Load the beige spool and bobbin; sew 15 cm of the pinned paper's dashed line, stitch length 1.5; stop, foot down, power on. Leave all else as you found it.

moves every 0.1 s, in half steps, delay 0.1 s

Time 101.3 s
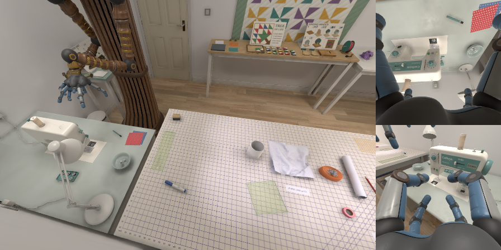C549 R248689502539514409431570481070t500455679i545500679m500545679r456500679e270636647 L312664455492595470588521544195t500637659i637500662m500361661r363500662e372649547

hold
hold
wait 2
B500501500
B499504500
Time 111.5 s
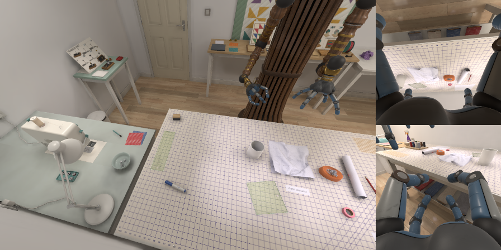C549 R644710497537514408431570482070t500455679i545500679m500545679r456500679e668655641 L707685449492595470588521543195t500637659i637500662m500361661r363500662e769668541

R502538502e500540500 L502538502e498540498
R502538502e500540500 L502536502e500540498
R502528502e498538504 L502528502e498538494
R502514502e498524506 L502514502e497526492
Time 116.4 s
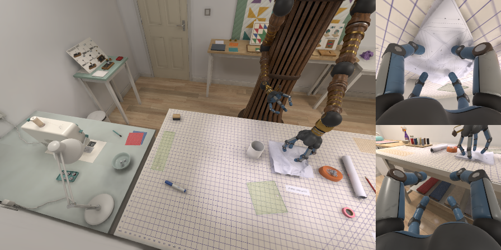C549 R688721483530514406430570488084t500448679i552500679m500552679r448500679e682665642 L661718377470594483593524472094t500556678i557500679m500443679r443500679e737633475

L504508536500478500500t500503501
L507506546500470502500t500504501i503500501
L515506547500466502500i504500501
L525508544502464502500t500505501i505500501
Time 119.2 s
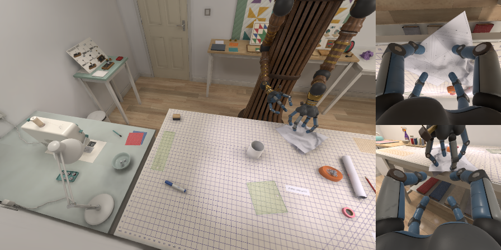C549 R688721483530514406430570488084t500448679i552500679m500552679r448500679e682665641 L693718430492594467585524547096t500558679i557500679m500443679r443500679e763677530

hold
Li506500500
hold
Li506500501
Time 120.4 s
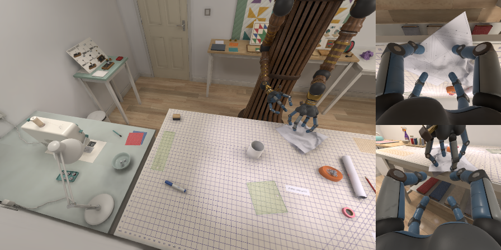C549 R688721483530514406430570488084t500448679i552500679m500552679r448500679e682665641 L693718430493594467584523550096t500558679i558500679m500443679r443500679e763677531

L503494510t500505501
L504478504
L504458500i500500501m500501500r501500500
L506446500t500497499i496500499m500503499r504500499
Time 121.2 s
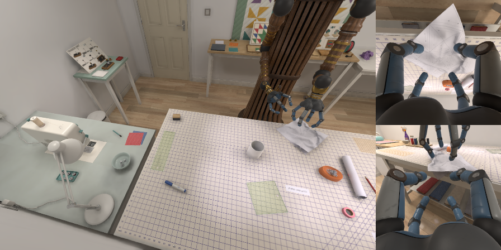C549 R688721483531514406430570488084t500448679i552500679m500552679r448500679e682665642 L697705432493594467582524552109t500567680i564500680m500438679r439500680e763677530

L599484520496532496500
L604486521498534496500
L604486521498534496500
L603486519498534496500
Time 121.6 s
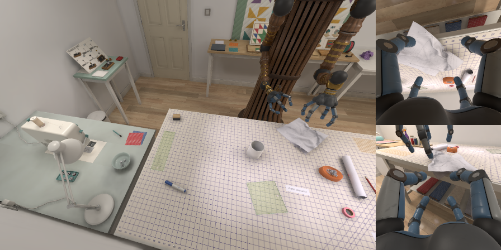C549 R688721483531514406430570487084t500448679i552500679m500552679r448500679e682665642 L717700436487593466592523530149t500584679i584500679m500416679r416500679e771680541

L603486519498534494500
L601486519498532494500
L597486520498532496500
L591488518498530496500
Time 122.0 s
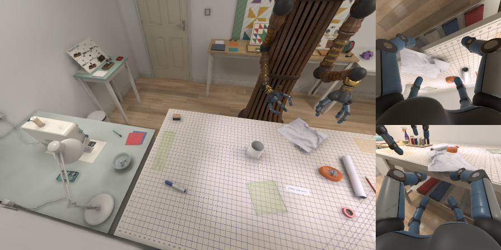C549 R688721483531514406430570488084t500448679i552500679m500552679r448500679e682665641 L739697440481593468598521504150t500585679i584500679m500415679r415500679e776682550

L571490515498524496500
L549492511498516498500
L524496506
hold
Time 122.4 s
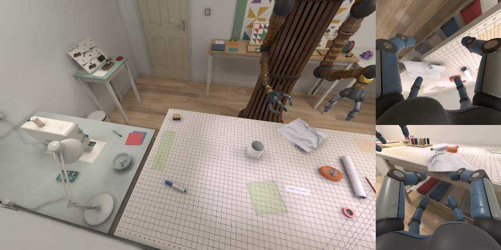C549 R688721483531514406430570488084t500448679i552500679m500552679r448500679e682665641 L755695443477592470597520485150t500585679i584500679m500415679r415500679e778682554

L500498502502500498500
hold
hold
hold
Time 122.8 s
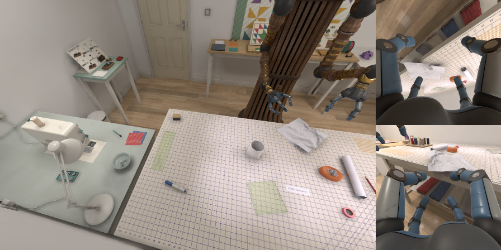C549 R688721483530514406430570488084t500448679i552500679m500552679r448500679e682665641 L756695443477593471597519484150t500585679i584500679m500415679r415500679e778682553

hold
hold
hold
hold
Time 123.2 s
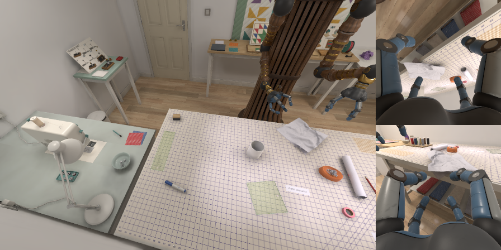C549 R688721483530514406430570488084t500448679i552500679m500552679r448500679e682665641 L756695443477593471597519485150t500585679i584500679m500415679r415500679e778682553

hold
R507498490500502500500t500503500i497500500m500497500r502500500
R518498473t500508500i492500500m500492500r508500500
R529498450500504500500t500506500i496500500m500495500r504500500
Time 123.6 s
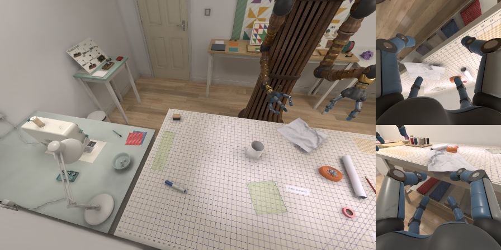C549 R689721482530514406430570488083t500449679i551500679m500551679r449500679e682665641 L756695443477593471597519485150t500585679i584500679m500415679r415500679e778682553

R538498435500504500500t500507498i489500497m500489497r511500497
R536498436500504500500t500502500i498500500m500498500r502500500e485526453
R528500444t500504500i496500500m500496500r504500500e477524455
R521504451i498500501m500498501r502500501e481522457
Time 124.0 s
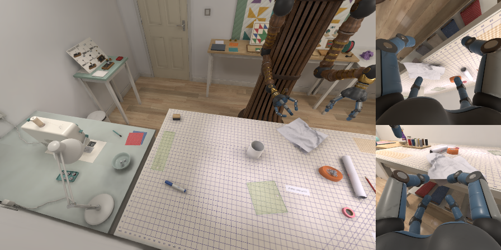C549 R696720469527514405429570490066t500457678i542500678m500542678r458500677e682670632 L756695443477593471597519485150t500585679i584500679m500415679r415500679e778682553

R515506455t500501500i498500500m500498500r501500500e487520457
R515506455t500510497i485500495m500485495r515500495e487518457
R513506455t500501500i499500500m500499500r501500500
R513504459t500504498i494500498m500494498r506500498
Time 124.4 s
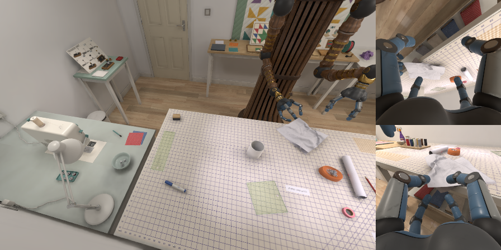C549 R700722458527514405429570490058t500460678i539500678m500538678r461500678e679674622 L756695443477593471597519485150t500585679i584500679m500415679r415500679e778682553

R510504467t500496502i506500503m500506503r494500503
R505502484i504500502
Rr496500502
hold
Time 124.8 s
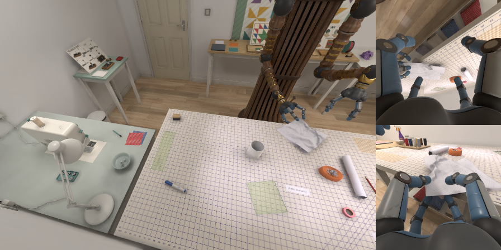C549 R702723450527514405429570490057t500461679i538500678m500538679r462500678e678677615 L756695443477593471597519485150t500585679i584500679m500415679r415500679e778682553

hold
hold
hold
hold
hold
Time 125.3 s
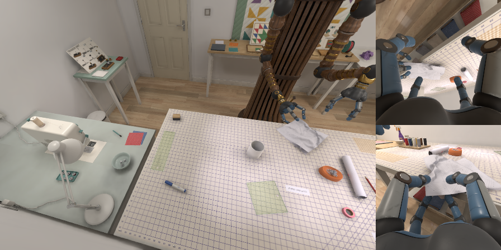C549 R702723450527514405429570490060t500460679i539500679m500539679r460500679e677677615 L756695443477593471597519485150t500585679i584500679m500415679r415500679e778682553

hold
Rt500506500i495500500m500494500r505500500
hold
R498498502t500506500i494500500m500494500r505500500
Rt500506500i494500500m500494500r505500500
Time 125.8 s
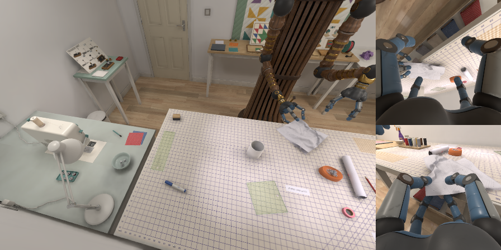C549 R702723450527514405429570490050t500465679i535500679m500535679r464500679e677677615 L756695443477593471597519485150t500585679i584500679m500415679r415500679e778682553

Rt500505500i495500500m500494500r505500500
Rt500506500i494500500m500494500r505500500
Rt500506500i494500500m500494500r505500500
Rt500505500i494500500m500494500r505500500
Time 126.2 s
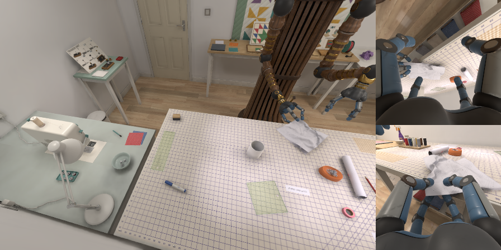C549 R702723450527514405429570490037t500472679i529500679m500528679r470500679e677677615 L756695443477593471597519485150t500585679i584500679m500415679r415500679e778682553

Rt500506500i494500500m500494500r505500500
Rt500506500i494500500m500493500r505500500
Rt500506500i494500500m500493500r506500500
Rt500506499i494500499m500493499r506500499
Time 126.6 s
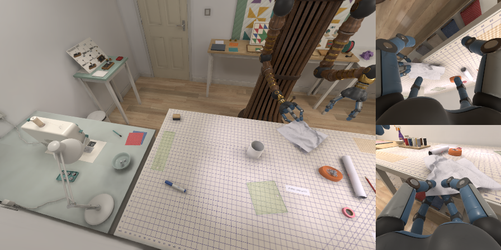C549 R702723450527514405429570490022t500479679i522500680m500521680r475500679e677677615 L756695443477593471597519485150t500585679i584500679m500415679r415500679e778682553

Rt500506499i494500499m500493499r506500499
Rt500505500i494500499m500493499r505500500
Rt500504500i495500500m500494500r504500500
Rt500504500i495500500m500494500r505500500
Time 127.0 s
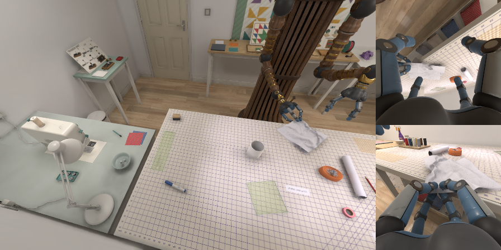C549 R702723450527514405429570490008t500486679i516500679m500513679r482500679e677677615 L756695443477593471597519485150t500585679i584500679m500415679r415500679e778682553

Rt500505500i495500500m500494500r505500500
Rt500505500i494500500m501492501r505500500
Rt500506500i493500499m501491500r506500500
Rt500507499i491501500m501491498r507500499
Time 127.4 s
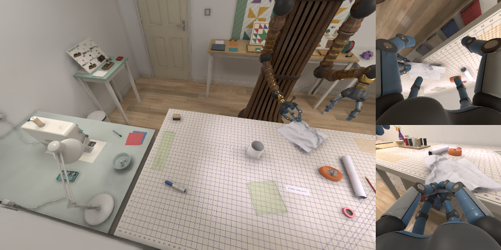C549 R702723450527514405429570490001t500489680i514499681m499510683r485500680e677677615 L756695443477593471597519485150t500585679i584500679m500415679r415500679e778682553

Rt500509500i489501499r508500499
Rt500507498i491501497
Rt500509495i485501494m501487494r512499494
Rt500513493i480501491m501480491r517498491
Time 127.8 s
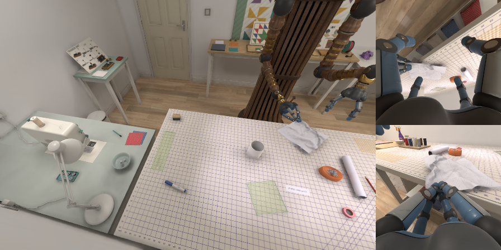C549 R702723450527514405429570490000t500491683i513499684m499510684r485502683e677677615 L756695443477593471597519485150t500585679i584500679m500415679r415500679e778682553

Rt500515492i476501489m501477488r520499488
hold
hold
hold
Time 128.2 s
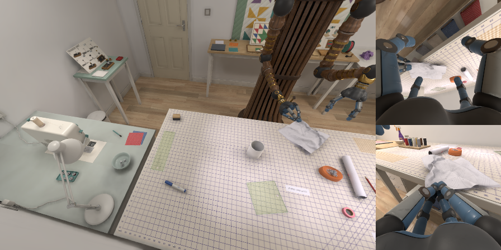C549 R702723450527514405429570490000t500491683i512499684m498508683r486501682e677677615 L756695443477593471597519485150t500585679i584500679m500415679r415500679e778682553

hold
hold
hold
hold
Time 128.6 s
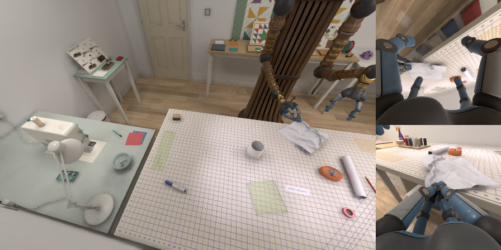C549 R702723450527514405429570490000t500491683i512499684m498508683r486501682e677677615 L756695443477593471597519485150t500585679i584500679m500415679r415500679e778682553

hold
hold
hold
hold
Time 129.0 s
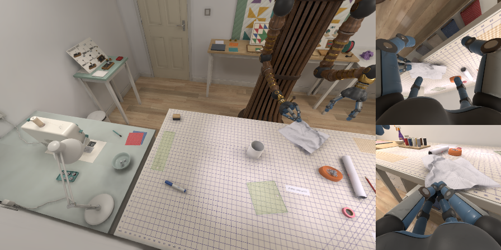C549 R702723450527514405429570490000t500491683i512499684m498508683r486501682e677677615 L756695443477593471597519485150t500585679i584500679m500415679r415500679e778682553

hold
hold
hold
hold
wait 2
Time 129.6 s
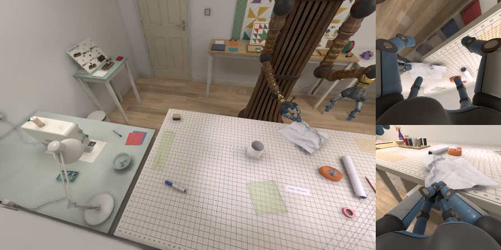C549 R702723450527514405429570490000t500491683i512499684m498508683r486501682e677677615 L756695443477593471597519485150t500585679i584500679m500415679r415500679e778682553

hold
hold
hold
hold
hold
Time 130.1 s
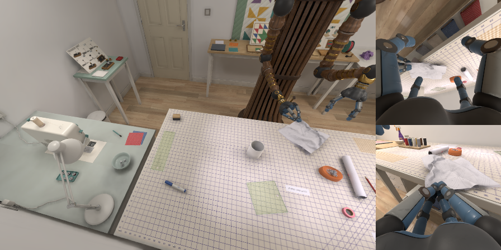C549 R702723450527514405429570490000t500491683i512499684m498508683r486501682e677677615 L756695443477593471597519485150t500585679i584500679m500415679r415500679e778682553

hold
hold
R498482500 Lt500502500i502500500m500498500r499500500
R496462498500498500500 Lt500507500i508500500m500493500r493500500
R494448496500496500500e464502506 Lt500513500i513500500m500487500r487500500
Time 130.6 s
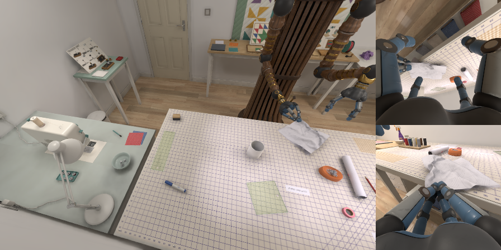C549 R702721450527514405429570490000t500491683i512499684m498508683r486501682e676677615 L756695443477593471597519485150t500585679i585500679m500415679r415500679e778682553

R494440496500496500500e482500505 Lt500514500i516500500m500483500r483500500
R494432496498494500500e500498506 Lt500517500i517500500m500482500r482500500
R492424495498494500500 Lt500516498i518500497m500482497r483500497
R490418493500494500500 Lt500514496i517500494m500483494r483500494
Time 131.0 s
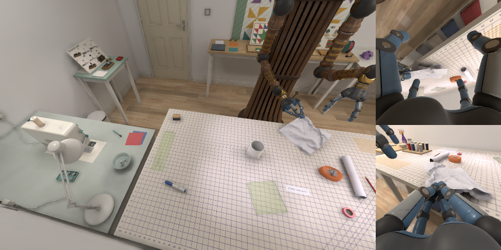C549 R701709449530514406430570487000t500491683i512499684m498508683r486501682e672677617 L756695443477593471597519485186t500602679i603500679m500397679r397500679e778682553

R490414493500494500500 Lt500516491i517500490m500483490r483500490
R491416493500494500500 Lt500518487i518500488m500482488r481500488
R492416495500494498500 Lt500520485i520500488m500480488r480500488
R490416495498494498500 Lt500514489
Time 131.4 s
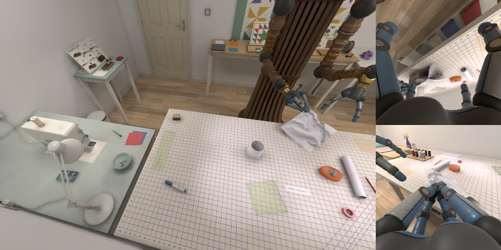C549 R699691447534515407430570485000t500491683i512499684m498508683r486501682e677676617 L756695443477593471597519485195t500623670i623500670m500376670r376500670e778682553

R490416493498494500500 Lt500508493
R492424495498494500500 Lt500502497
R494442496498494500500 Lt500500499
R496462498
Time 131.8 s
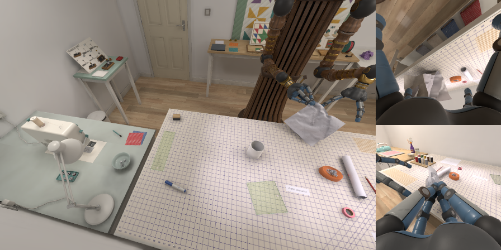C549 R697673446538514409431570482000t500491683i512499684m498508683r486501682e679677613 L756695443477593471597519485195t500637659i637500662m500362662r362500662e778682553

R498480500
hold
hold
hold
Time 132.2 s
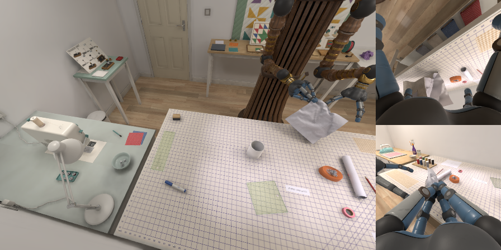C549 R697668445540514409431570480000t500491683i512499684m498508683r486501682e678678611 L756695443477593471597519485195t500637659i638500662m500362662r362500662e778682553

hold
hold
L498498502
hold
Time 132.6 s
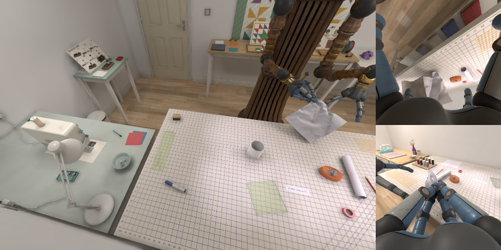C549 R697668445540514409431570480000t500491683i512499684m498508683r486501682e678678611 L756695443477593471597519485195t500637659i638500662m500362662r362500662e778682553

hold
hold
hold
R498496502 L498496502
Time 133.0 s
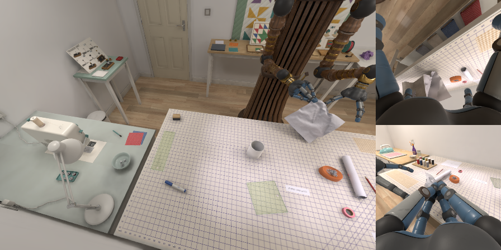C549 R697668445540514409431570480000t500491683i512499684m498508683r486501682e678678611 L756695443477593471597519485195t500637659i638500662m500362662r362500662e778682553

R498486502e500488496 L498486502e500488500
R500470502e500470498 L498470502e500470502
R500456502e500458498 L500456502e500458500
R500450504e500458496 L500450504e500456496
